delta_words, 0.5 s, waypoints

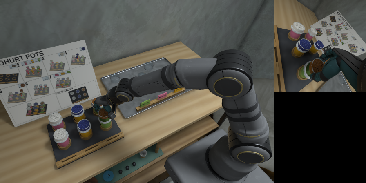R -112 621 449, 1 100 0, -87 1 50, 43, tips 13 9 104, 17 65 105, 3 66 105. Base. Camera 738, 4 73 68, 100 -5 0

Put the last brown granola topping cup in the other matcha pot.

R down 6 away 1 tipaway 0 close 15t499511499i500493499m501496500 B500500500
